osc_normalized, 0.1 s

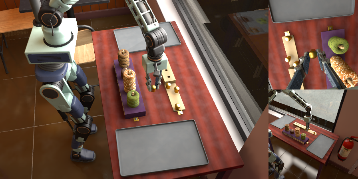R 489 -270 145, 0 0 -100, -96 -27 0, 25. Base. Camera 383 -1104 1113, 1 64 -76, 100 -3 -1

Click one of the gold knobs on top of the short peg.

[-0.116, -0.039, 0.047, 0.000, 0.000, 0.000, 1.00, 0.000, 0.000, 0.000]
